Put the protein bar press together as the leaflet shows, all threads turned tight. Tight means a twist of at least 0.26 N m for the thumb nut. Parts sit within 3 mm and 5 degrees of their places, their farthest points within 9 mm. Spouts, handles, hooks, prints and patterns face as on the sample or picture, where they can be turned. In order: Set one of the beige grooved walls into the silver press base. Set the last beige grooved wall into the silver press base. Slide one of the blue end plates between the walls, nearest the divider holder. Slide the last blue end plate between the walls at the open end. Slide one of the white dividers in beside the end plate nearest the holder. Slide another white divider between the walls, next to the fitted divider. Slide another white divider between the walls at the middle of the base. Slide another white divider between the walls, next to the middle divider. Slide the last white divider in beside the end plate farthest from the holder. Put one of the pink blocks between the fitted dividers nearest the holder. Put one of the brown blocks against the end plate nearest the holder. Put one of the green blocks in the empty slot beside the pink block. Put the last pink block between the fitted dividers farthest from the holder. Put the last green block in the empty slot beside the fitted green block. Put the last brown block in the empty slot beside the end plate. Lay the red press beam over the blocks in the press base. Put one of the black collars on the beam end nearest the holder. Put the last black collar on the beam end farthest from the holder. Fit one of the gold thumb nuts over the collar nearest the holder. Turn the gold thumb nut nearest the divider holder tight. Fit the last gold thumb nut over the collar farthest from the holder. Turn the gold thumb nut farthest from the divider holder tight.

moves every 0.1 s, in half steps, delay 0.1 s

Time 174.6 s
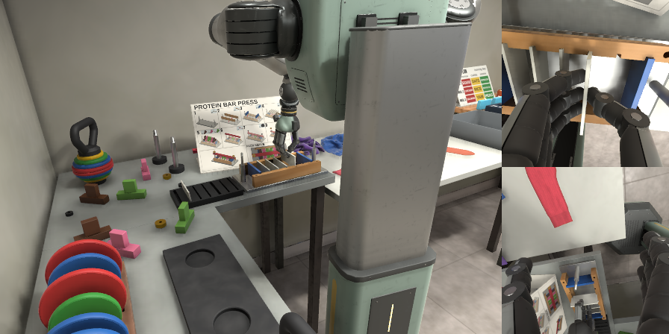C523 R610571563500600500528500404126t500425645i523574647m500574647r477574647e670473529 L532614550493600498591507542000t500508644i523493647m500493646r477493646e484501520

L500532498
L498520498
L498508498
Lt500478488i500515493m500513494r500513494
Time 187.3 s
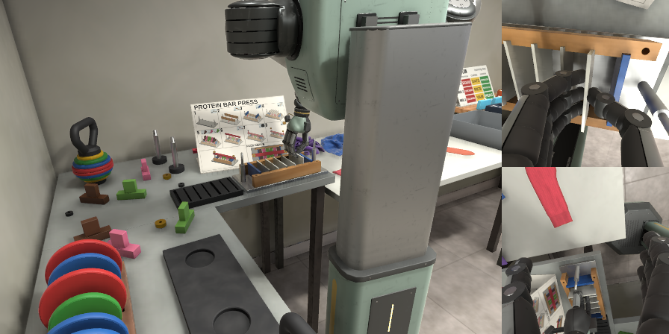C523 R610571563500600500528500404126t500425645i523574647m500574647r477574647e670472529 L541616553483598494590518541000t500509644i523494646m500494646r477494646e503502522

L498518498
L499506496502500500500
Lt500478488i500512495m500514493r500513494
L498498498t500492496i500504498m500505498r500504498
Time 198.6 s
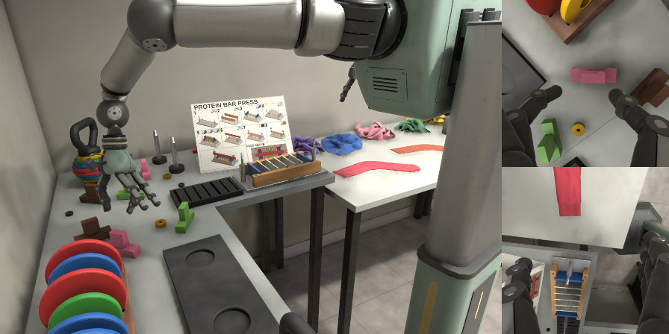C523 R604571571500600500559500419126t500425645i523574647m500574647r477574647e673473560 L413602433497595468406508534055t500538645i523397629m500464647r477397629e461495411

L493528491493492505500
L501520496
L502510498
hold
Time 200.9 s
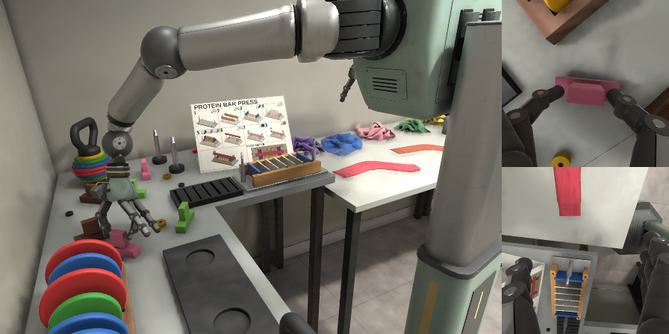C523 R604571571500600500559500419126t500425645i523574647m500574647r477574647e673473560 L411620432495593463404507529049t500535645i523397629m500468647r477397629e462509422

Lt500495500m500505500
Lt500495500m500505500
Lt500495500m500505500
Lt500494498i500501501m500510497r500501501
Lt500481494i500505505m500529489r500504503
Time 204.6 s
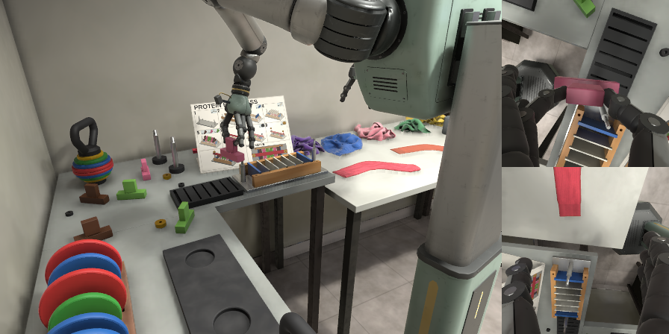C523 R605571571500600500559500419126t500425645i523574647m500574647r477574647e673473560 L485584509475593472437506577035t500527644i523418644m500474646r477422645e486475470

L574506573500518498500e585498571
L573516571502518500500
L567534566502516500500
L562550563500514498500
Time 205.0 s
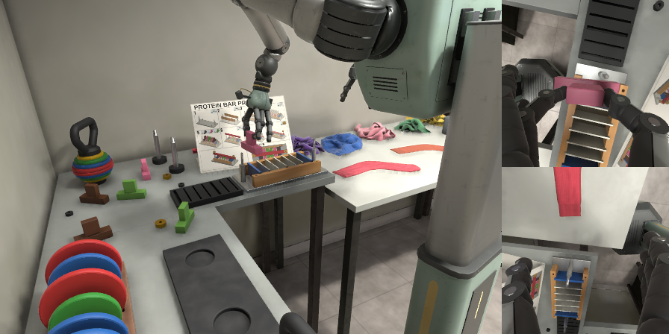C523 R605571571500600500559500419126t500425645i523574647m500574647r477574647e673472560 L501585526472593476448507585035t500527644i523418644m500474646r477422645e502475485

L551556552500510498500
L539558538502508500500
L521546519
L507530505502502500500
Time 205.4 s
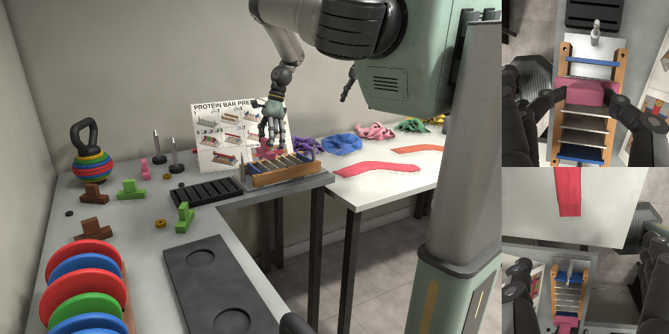C523 R605571571500600500559500419126t500425645i523574647m500574647r477574647e673472560 L513597538471593478455507589035t500527644i523418644m500474646r477422645e516487495

L500516498
hold
hold
hold
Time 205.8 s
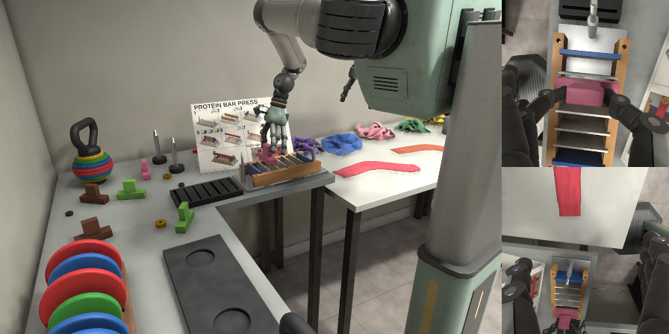C523 R605571571500600500559500419126t500425645i523574647m500574647r477574647e673472560 L514602539470593479456507589035t500527644i523418644m500474646r477422645e517491496

hold
hold
L497498493
L495498491
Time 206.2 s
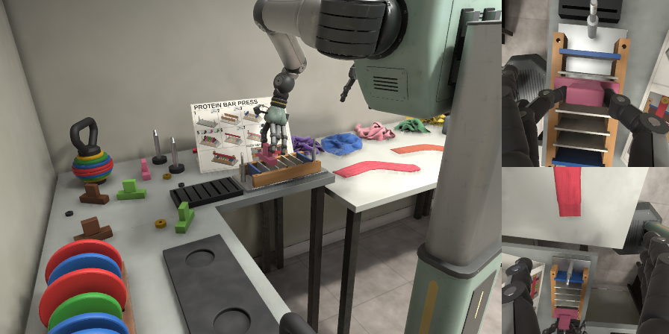C523 R605571571500600500559500419126t500425645i523574647m500574647r477574647e673472560 L514602539470593479456507589035t500527644i523418644m500474646r477422645e517491496

hold
hold
hold
L500504498
L500512498502502500500
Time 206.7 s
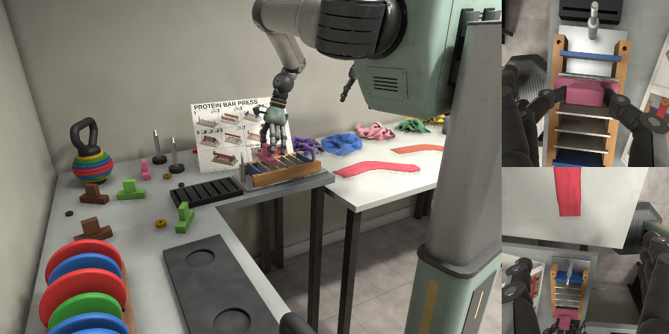C523 R605571571500600500559500419126t500425645i523574647m500574647r477574647e673472560 L513602539471593479456506589035t500527644i523418644m500474646r477422645e517491496

L501514496
L499516496
L499524496
L501532496
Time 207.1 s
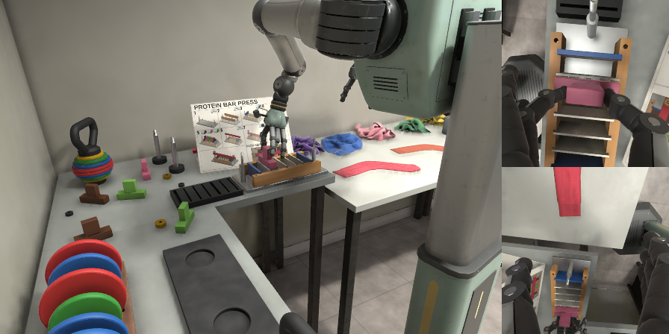C523 R605571571500600500559500419126t500425645i523574647m500574647r477574647e673472560 L513605539470593480457506590035t500527644i523418644m500474646r477422645e517493496

L500538498e505546505
L499542496e501554504
L499534496e504542501
L501520496
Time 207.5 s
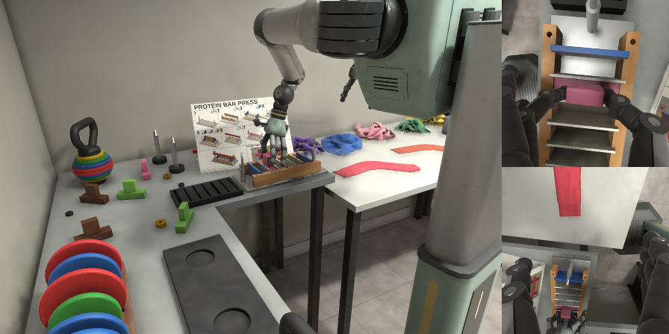C523 R605571571500600500559500419126t500425645i523574647m500574647r477574647e673472560 L513614539470593479457506590035t500527644i523418644m500474646r477422645e517501497

L501508496
Lt500475491i500501500m500538482
Lt500491498m500514496
Lt500501500i500499500m500500501
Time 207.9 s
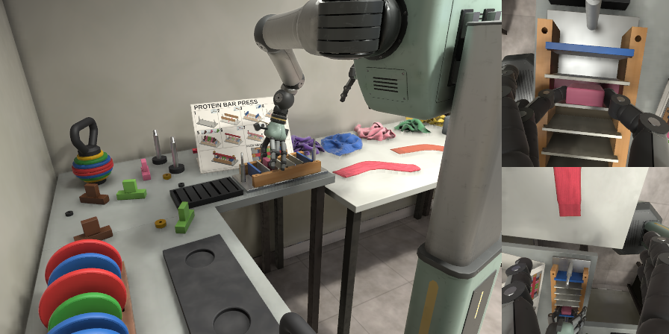C523 R605571571500600500559500419126t500425645i523574647m500574647r477574647e673473560 L513616539470593480457506590035t500527644i523418644m500474646r477422645e518504497

Li500499500
Lm500499500
Lt500501500
Lt500503500m500498499
Lt500507500i500493496m500494499r500492496
Lt500509500i500489493m500493500r500486492
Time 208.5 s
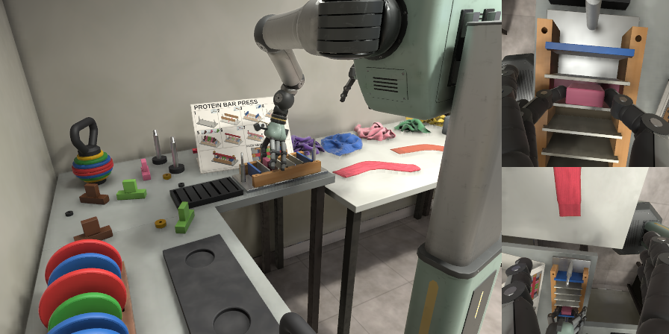C523 R605571571500600500559500419126t500425645i523574647m500574647r477574647e673473560 L513617539470593480457506590042t500531644i523418644m500471646r477422645e517504497

Lt500505500i500489493m500495500r500486492
Li500491493r500487492
Li500492493r500490493
Li500492494r500491493
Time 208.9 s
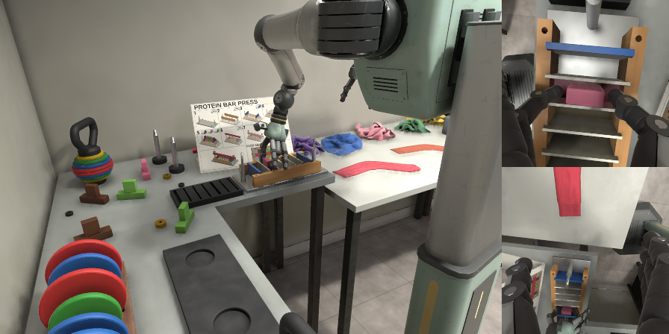C523 R605571571500600500559500419126t500425645i523574647m500574647r477574647e673473560 L513617539470593480457506590054t500537644i523406636m500465646r477405635e517504497

Li500493494r500494495
hold
Lr500498498
hold
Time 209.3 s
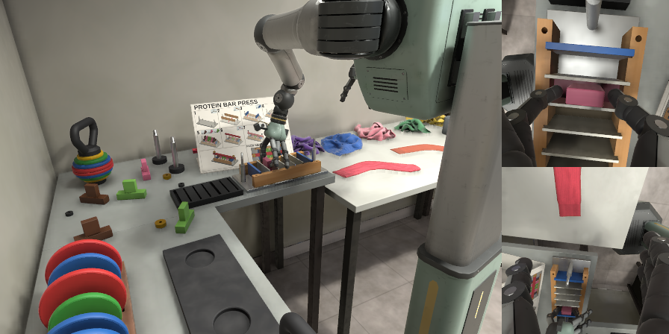C523 R605571571500600500559500419126t500425645i523574647m500574647r477574647e673473560 L513617539470593480457506590054t500537644i523398629m500465646r477398630e517504497

L499496496
R501498496500504500500 L499484496
R499498496500508500500 L495472495500498498500t500501500m500499500
R499498494500516500500 L480462487500490498500
R497498493500522500500 L459456478503480496500
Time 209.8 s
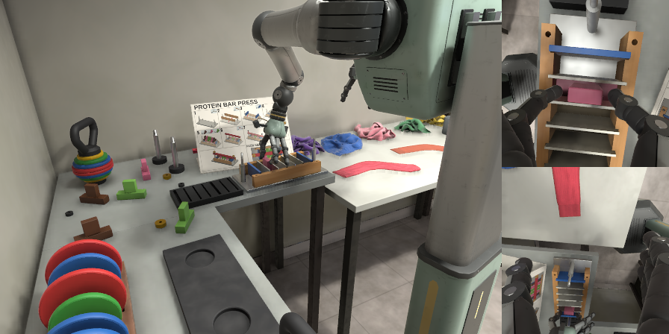C523 R605571571500600500555500417126t500425645i523574647m500574647r477574647e673473560 L512613539471593479455506589054t500537644i523398629m500465646r477398629e516502496

R495498491500528500500 L440452469503474494500
R495498491500530500500 L427450463503468494500
R495498491500528500500 L425452459503464494500
R497498493500526500500 L426456455503464494500
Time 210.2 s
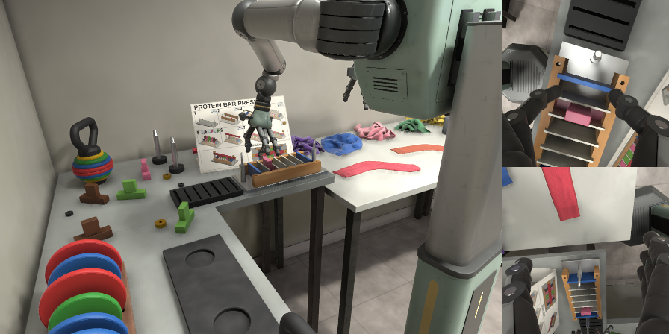C523 R604571570500600500537500407126t500425645i523574647m500574647r477574647e673474560 L499603532479595476438506578055t500537644i523398629m500464646r477398629e503495489

R499498496500518500500 L427466449505464497500
R501498496500512500500 L429476443505466497500
L428482437505466495500e438488439
L427486431505464495500e441488433
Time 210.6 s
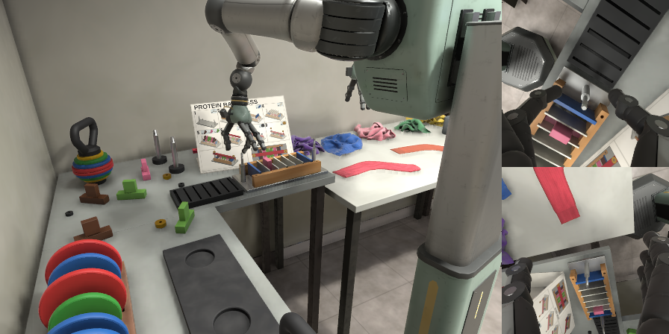C523 R604571570500600500525500403126t500425645i523574647m500574647r477574647e673474561 L484596521488596475420506559055t500537644i523398629m500464646r477398629e488490477

L428492425505464497500
L432496426505464497500
L432498424507464497500
L434502424506466499500
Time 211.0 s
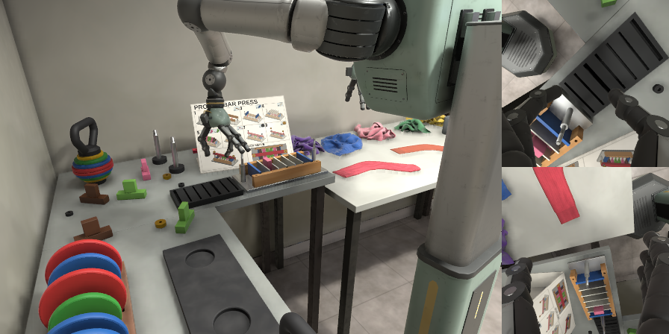C523 R604571569500600500525500403126t500425645i523574647m500574647r477574647e673474561 L468595506498597477407506535055t500537644i523398629m500464646r477398629e474488459

L441504431504470499500
L454504443504476499500
L469502461502484500500
L483500477500490500500
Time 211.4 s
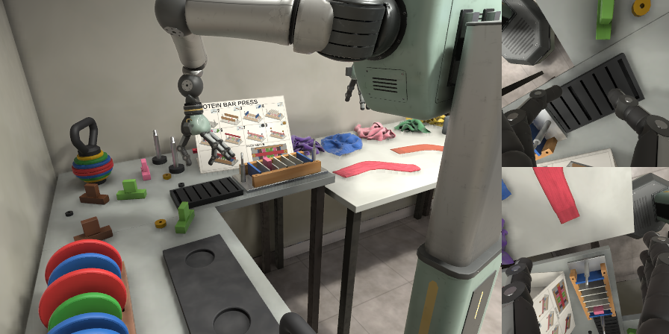C523 R604571569500600500525500403126t500425645i523574647m500574647r477574647e673474561 L457596492503598481401506515055t500537644i523398629m500464646r477398629e466490442

L494500489
hold
L502498498
hold
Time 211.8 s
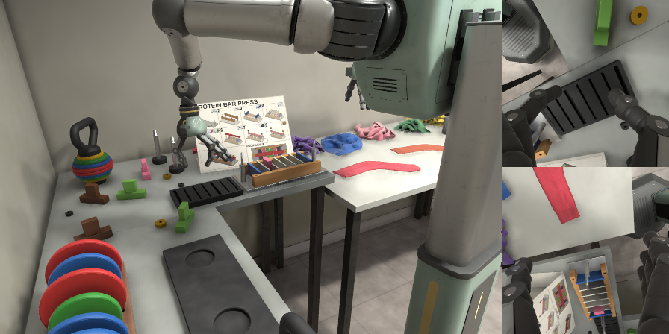C523 R604571570500600500525500403126t500425645i523574647m500574647r477574647e673474561 L455596490504598481401507512055t500537644i523398629m500464646r477398629e465490439

L502498498502500500500
hold
hold
R501498496
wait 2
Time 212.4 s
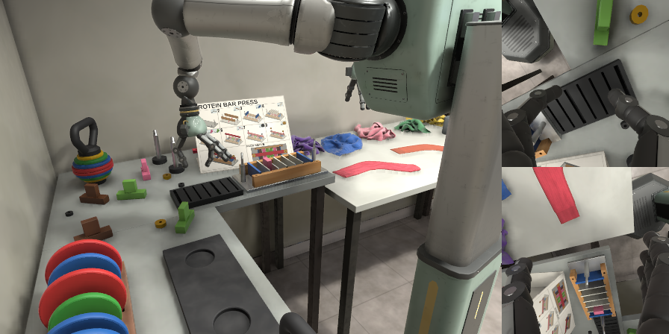C523 R603571569500600500525500403126t500425645i523574647m500574647r477574647e673474561 L455596490504598482401506512055t500537644i523398629m500464646r477398629e465490439

hold
B500504500
B501516501
B502532501
B503544501
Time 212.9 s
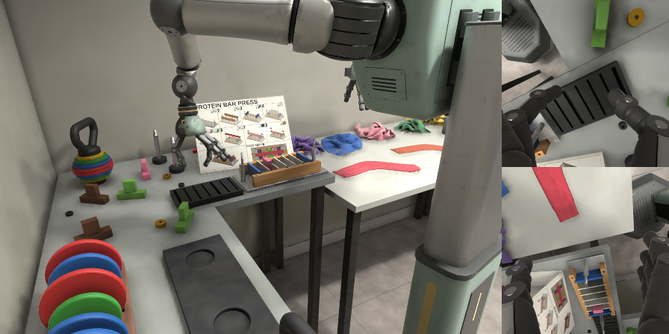C523 R601572568499600499525499403126t500425645i523574647m500574647r477574647e670474559 L453595488503598481401506512055t500537644i523398629m500464646r477398629e463490437

B503549502
B503547503
B502537502
B501520500
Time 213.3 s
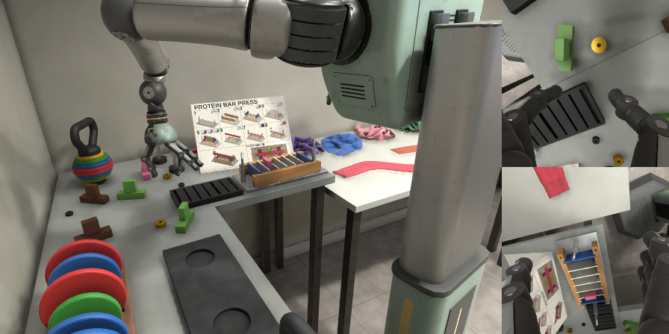C523 R580571555501600500526500403126t500425645i523574647m500574647r477574647e652474550 L432597475505598482401507511055t500537644i523398629m500464646r477398629e446490426

hold
hold
hold
hold
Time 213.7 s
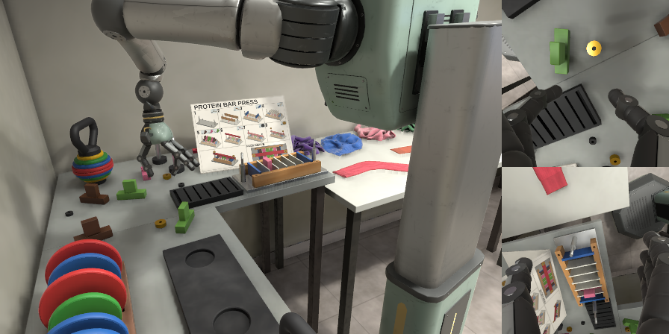C523 R581572555500600499526500403126t500425645i523574647m500574647r477574647e649475546 L433596476504598482401506512055t500537644i523398629m500464646r477398629e442490424

hold
hold
L497500493
hold
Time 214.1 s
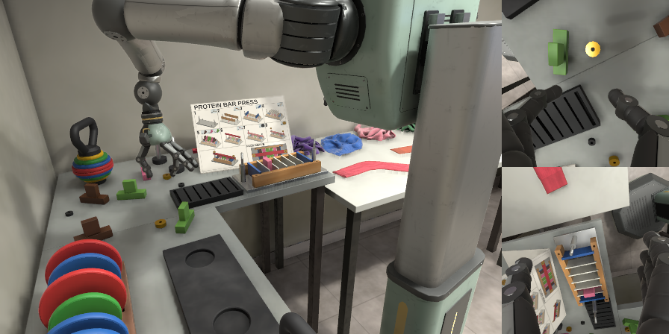C523 R578571554500600500526500403126t500425645i523574647m500574647r477574647e648474547 L431597474504598482401507511055t500537644i523398629m500464646r477398629e442490423

hold
hold
L495498495500496500500
L480498485502492500500
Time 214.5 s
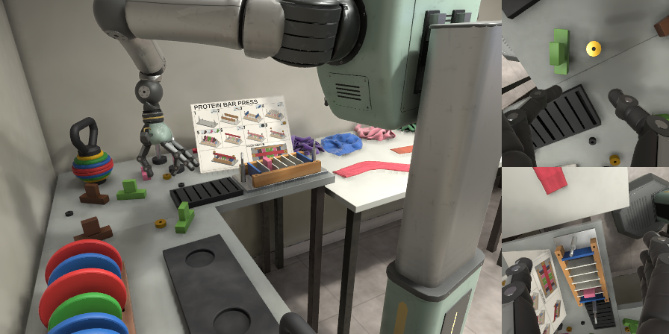C523 R580571555500600500526500403126t500425645i523574647m500574647r477574647e648474547 L432596475504598482401506511055t500537644i523398629m500464646r477398629e442490423

L463498474504488499500
L448496468506480499500
L433496458506474501500
L424494453508470501500
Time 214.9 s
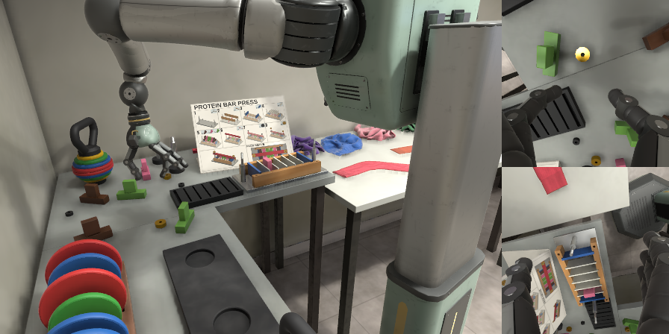C523 R579571555500600500526500403126t500425645i523574647m500574647r477574647e648474547 L422596469507599485400507499055t500537644i523398629m500464646r477398629e440491418

L418496450510466501500
L415496447510464501500
L415500447508466501500
L414504449508466503500e499514492
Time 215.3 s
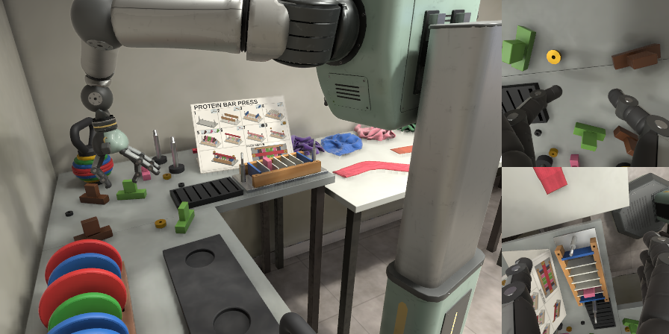C523 R579571555500600500526500403126t500425645i523574647m500574647r477574647e648474547 L404595459509599494404507475055t500537644i523398629m500464646r477398629e439493408

L422516454508466503500e498516500
L429526459507466505500e498532502
L452534471505470505500e499542504
L471538478504474503500
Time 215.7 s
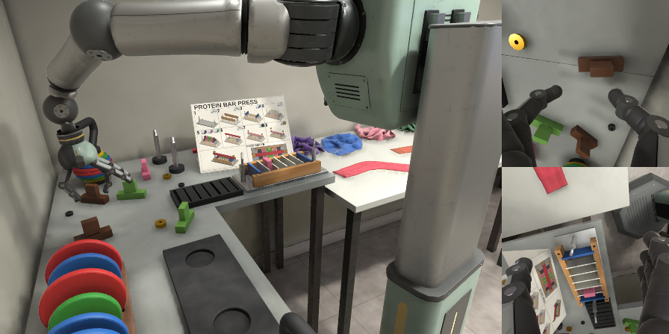C523 R579571555500600500526500403126t500425645i523574647m500574647r477574647e648474547 L388600449507600501413507451055t500537644i523398629m500464646r477398629e438498406

L487530490504486503500
L499526496502494502500
L502512498
hold
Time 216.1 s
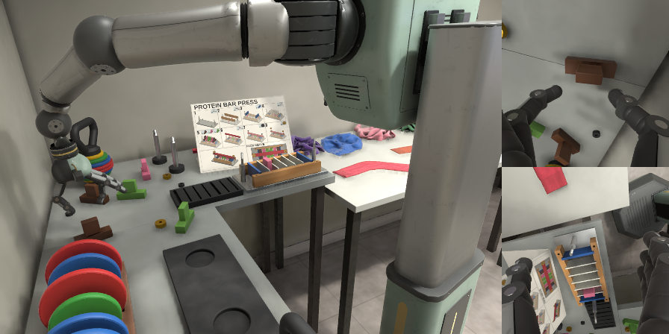C523 R579571555500600500526500403126t500425645i523574647m500574647r477574647e648474547 L385607447506600504418507443055t500537644i523398629m500464646r477398629e438504406

hold
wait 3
L504498499
L506498501
hold
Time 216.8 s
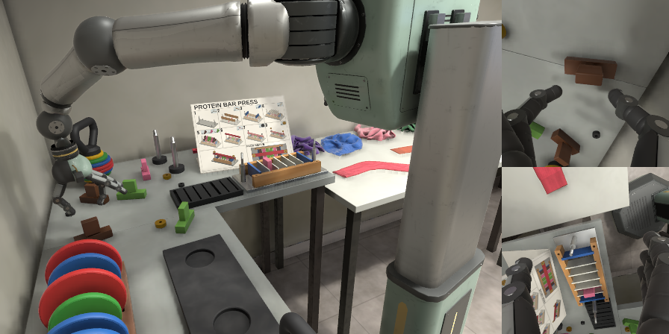C523 R579571555500600500526500403126t500425645i523574647m500574647r477574647e648474547 L385607448506600504418507443055t500537644i523398629m500464646r477398629e438504406

hold
hold
L503506496
L501516496
L501530496
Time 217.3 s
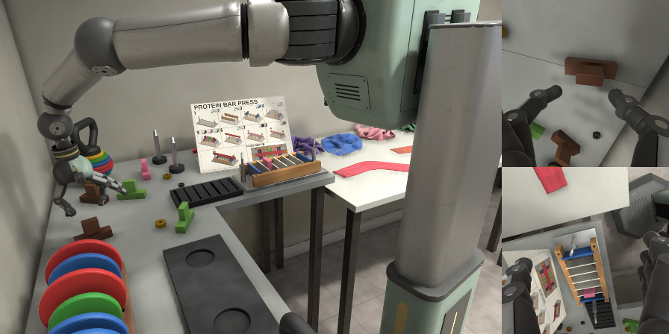C523 R579571555500600500526500403126t500425645i523574647m500574647r477574647e648474547 L385608448506600504418507443055t500537644i523398629m500464646r477398629e438504406

L501540496500502500500
L500538498
L500530498
L502522498
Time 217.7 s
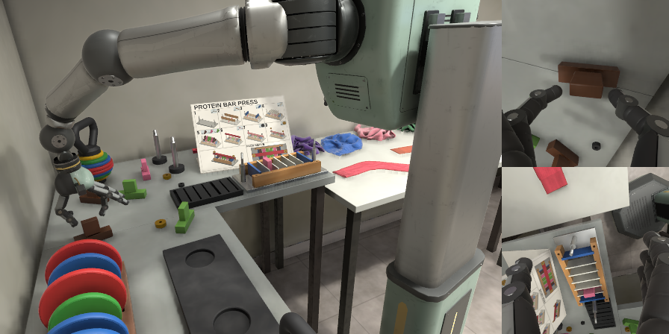C523 R579571555500600500526500403126t500425645i523574647m500574647r477574647e648474547 L384617447506600503417507444055t500537644i523398629m500464646r477398629e439509410

L504518499
L504508499500500502500
hold
hold
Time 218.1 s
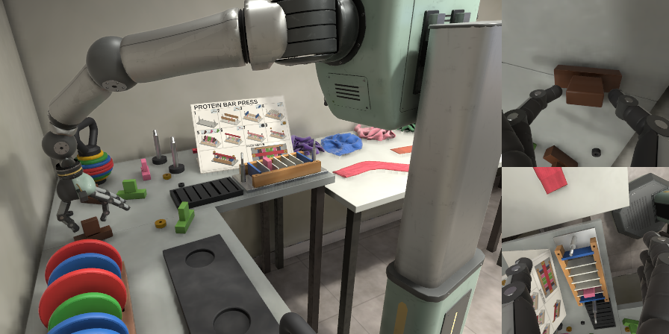C523 R579571555500600500526500403126t500425645i523574647m500574647r477574647e648474547 L384620447506600503417506444055t500537644i523398629m500464646r477398629e439512411

hold
Lt500497500m500503500
L502498498t500496500m500505500
hold
Lt500496500m500505500
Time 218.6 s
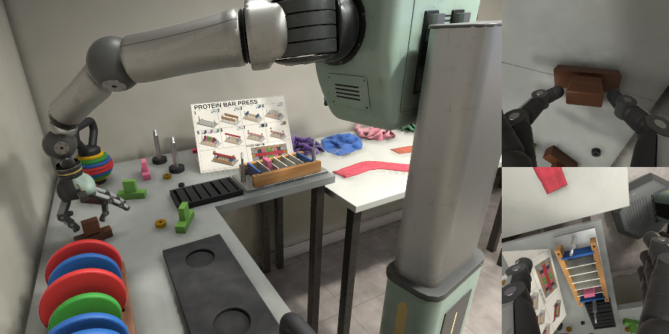C523 R579571555500600500526500403126t500425645i523574647m500574647r477574647e648474547 L384620447505600503417506444050t500535644i523398629m500467646r477398629e439512411

Lt500496500m500505500
Lt500496500
Lt500496500m500504500
Lt500496500m500504500
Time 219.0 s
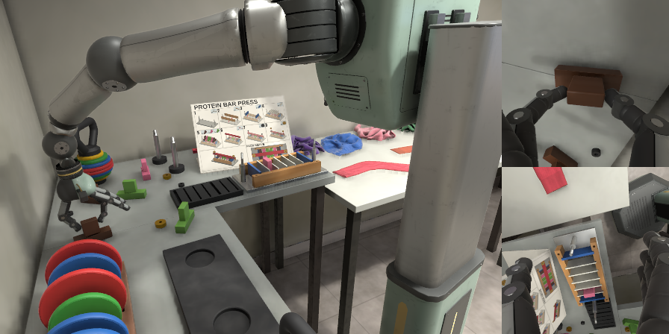C523 R579571555500600500526500403126t500425645i523574647m500574647r477574647e648474547 L384620447506600503417506444041t500531644i523398629m500472646r477398629e439512411

Lt500500501m500501500
Lt500488497i500503503m500519494r500502502
Lt500476492i500505504m500536484r500504504
Lt500467485i500506505m500546474r500506505
Lt500468486i500506505m500544475r500506505
Lt500467486i500506505m500545475r500506505
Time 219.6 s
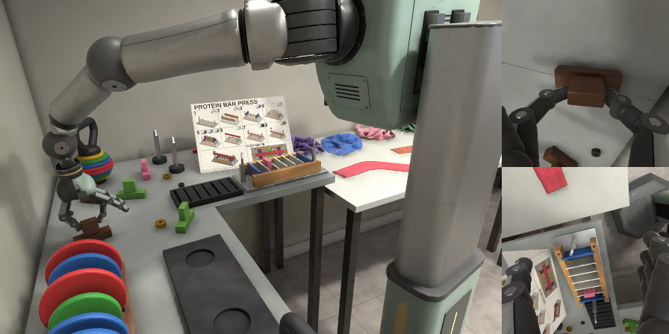C523 R579571555500600500526500403126t500425645i523574647m500574647r477574647e648474547 L384620447505600503417506444035t500529644i523402633m500475646r477401632e439512411

Li500507505m500546474r500507505
Li500507504r500507505
Li500507504r500507504
L504490499i500507504r500507504
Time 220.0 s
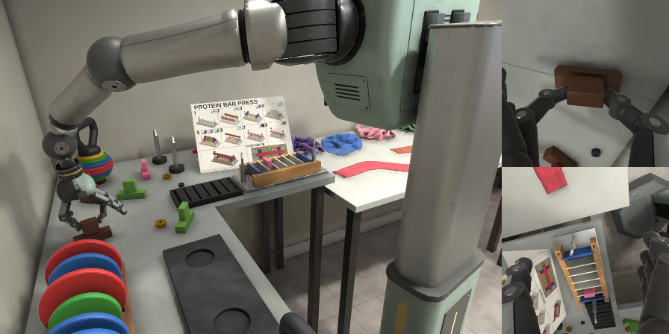C523 R579571555500600500526500403126t500425645i523574647m500574647r477574647e648474547 L384620447506600503417506444035t500528644i523410638m500475646r477409638e439512411

L504478499i500507504r500507504
L517468509500506500500i500507504r500507504
L539464526500514500500i500507503r500506503
L561464541500522500500
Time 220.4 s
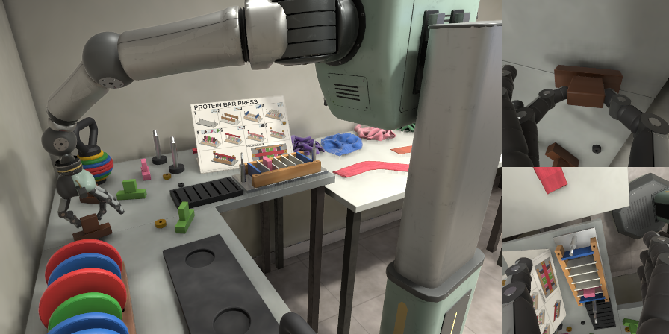C523 R579571555500600500526500403126t500425645i523574647m500574647r477574647e648474547 L385617448506600503416506446035t500528644i523418643m500475646r477417643e439510409

L577464554500530500500
L584464559500534500500r500502501e497470504
L588464563500534500500e502470514
L588464563500534500500
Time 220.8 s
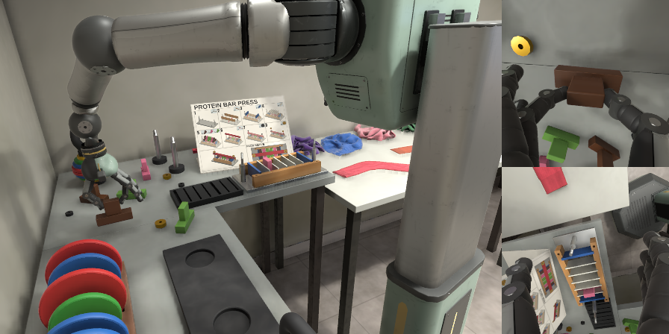C523 R579571555500600500526500403126t500425645i523574647m500574647r477574647e648474547 L400610459506600502407506464035t500528644i523423645m500475646r477421645e438503405

L588466561500536498500
L586466561500536498500
L590466561500534500500
L588466561500534500500e509476550
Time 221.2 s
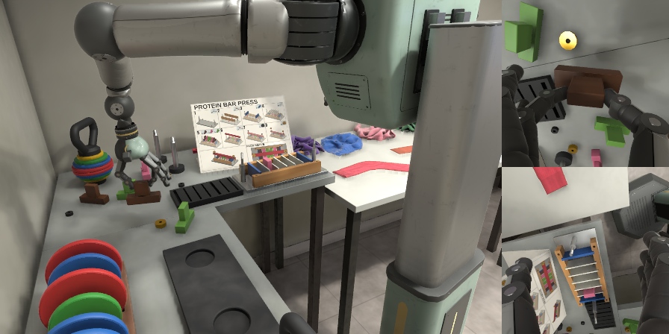C523 R579571555500600500526500403126t500425645i523574647m500574647r477574647e648474547 L419603473506600500401506490035t500528644i523423645m500475646r477422645e438498410

L588466561500536498500
L588466561500536498500
L588468561500534500500
L588468561500534500500
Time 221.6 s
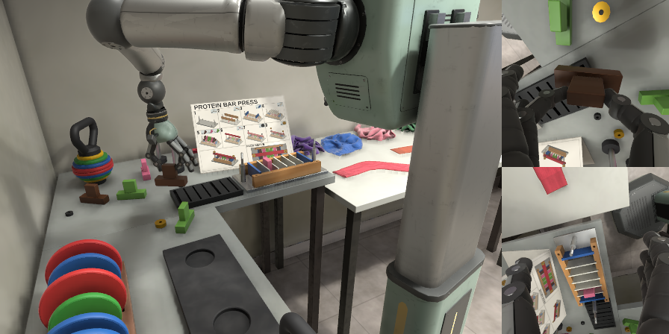C523 R579571555500600500526500403126t500425645i523574647m500574647r477574647e648474547 L437596487507600498402507517035t500528644i523423645m500475646r477422645e441493420

L588466561500536500500
L588468563500536500500e534478576
L588474561500536498500e538482576
L590478560500536498500e542484575
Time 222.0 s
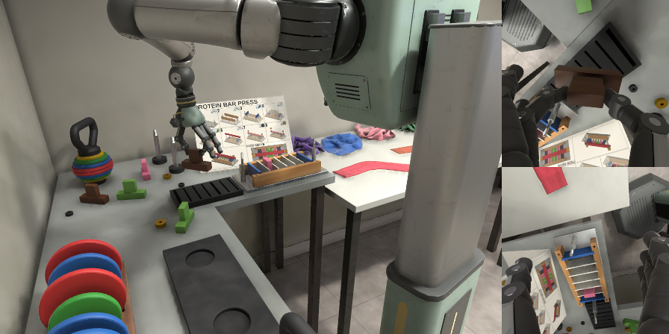C523 R579571555500600500526500403126t500425645i523574647m500574647r477574647e648474547 L456589501505600497410506542035t500528644i523423645m500475646r477422645e446489435

L592478560500536500500
L591480558500536500500
L591482556502536500500
L593486558502538498500
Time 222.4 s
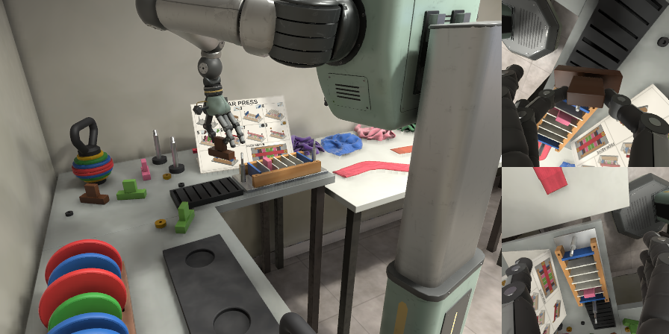C523 R579571555500600500526500403126t500425645i523574647m500574647r477574647e648474547 L475585515505600495424507565035t500528644i523423645m500475646r477422645e456486451

L591492558500536500500
L589508555500536500500
L583530552502534500500
L567552542502526498500
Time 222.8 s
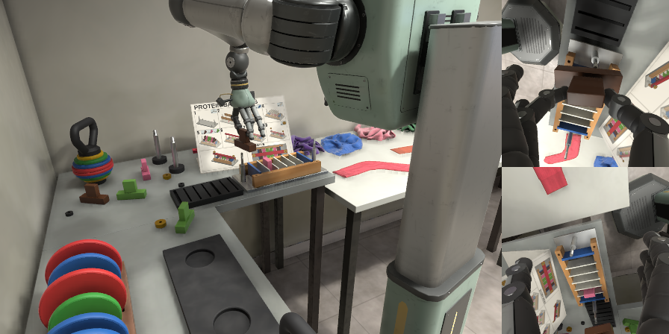C523 R579571555500600500526500403126t500425645i523574647m500574647r477574647e648474547 L495584528503600493445507583035t500528644i523423645m500475646r477422645e470486467

L541568524502516500500
L519568511502508500500e535538525
L504550501e520528513
Re496500501 L501524496e509520507
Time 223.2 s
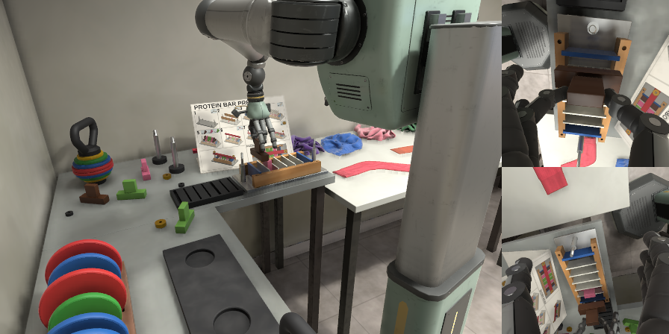C523 R580571555500600500526500403126t500425645i523574647m500574647r477574647e648474547 L506598536503600493458507590035t500528644i523423645m500475646r477422645e482494476

L501508494
hold
L499500496500502500500
hold
